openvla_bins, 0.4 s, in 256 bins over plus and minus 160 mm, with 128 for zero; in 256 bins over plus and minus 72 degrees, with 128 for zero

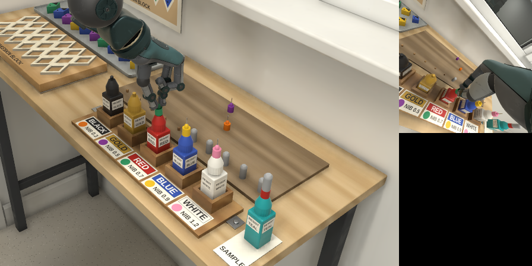R -70 -57 890, -5 81 58, 82 -29 48, 0, tips 15 36 125, 16 53 126, 6 43 74. Camera 606, 6 -81 -58

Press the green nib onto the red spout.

127 131 130 128 128 128 0 129 135 126 129 123 126 128 128 124
